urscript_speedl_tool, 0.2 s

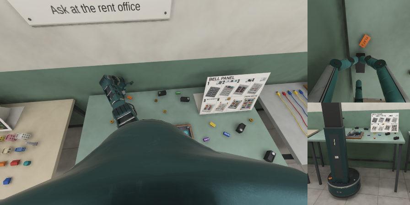R -245 748 488, 0 100 5, -43 4 -90, 52, tips 0 -11 152, 9 5 153, -71 41 152. Base. Head -7 62. Camera 1664, 0 88 47, 100 0 0

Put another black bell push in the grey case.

speedl(in_tool([0.012, 0.002, 0.035, 0.00, 0.00, 0.00]), a=5)
rq_move(166)
set_thumb([0.000, 0.000, 0.000])
set_index([0.000, 0.000, 0.000])
set_middle([0.000, 0.000, 0.000])
set_base([0.000, 0.000, 0.00])
set_head([0.00, 0.00])
